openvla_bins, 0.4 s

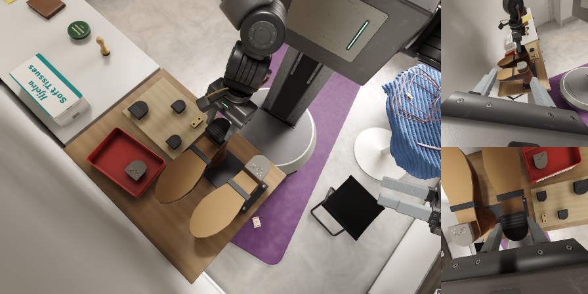R -2 -49 709, -26 52 81, -74 -65 18, 52. L 304 80 515, -84 -27 47, 53 -27 81, 70. Camera 1686, 6 -33 -94

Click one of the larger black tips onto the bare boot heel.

127 129 134 128 128 128 95 128 128 128 128 128 128 163
